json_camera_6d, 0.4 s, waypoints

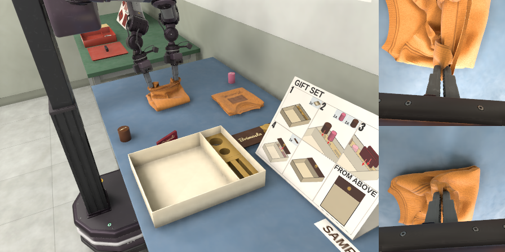R -67 -238 1517, 9 94 32, 45 25 -86, 3. L -188 -197 1471, 29 88 38, 44 23 -87, 4. Base. Camera 706, -9 -84 -54
{"right": {"position": [-0.067, -0.238, 1.517], "rotation": [0.890, -0.221, 0.399, 0.447, 0.250, -0.859], "gripper": 0.003}, "left": {"position": [-0.188, -0.197, 1.471], "rotation": [0.847, -0.423, 0.322, 0.444, 0.230, -0.866], "gripper": 0.004}, "base": [0.000, 0.000, 0.000]}

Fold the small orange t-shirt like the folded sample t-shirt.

{"right": {"position": [-0.073, -0.223, 1.547], "rotation": [0.894, -0.219, 0.390, 0.431, 0.183, -0.884], "gripper": 0.000}, "left": {"position": [-0.194, -0.181, 1.501], "rotation": [0.846, -0.413, 0.336, 0.429, 0.155, -0.890], "gripper": 0.000}, "base": [0.000, 0.000, 0.000]}
